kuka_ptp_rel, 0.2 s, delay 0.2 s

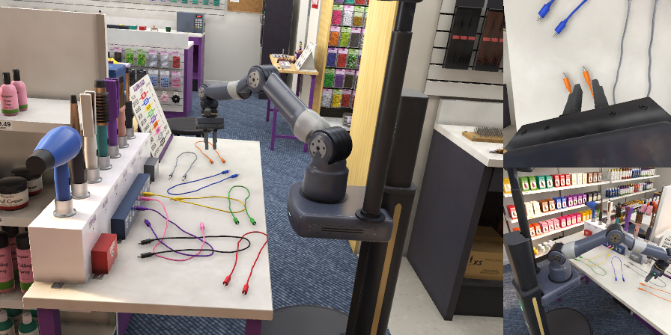R joints 48 69 35 8 94 -156, 471 -409 64, -10 33 -94, 96 29 0, 22. Torso joints 523. Base. Camera 350 1421 661, -3 -94 -35, -100 0 7

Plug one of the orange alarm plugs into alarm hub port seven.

PTP_REL {A1 -0.33, A2 -0.10, A3 3.77, A4 -0.06, A5 -3.72, A6 -1.81}
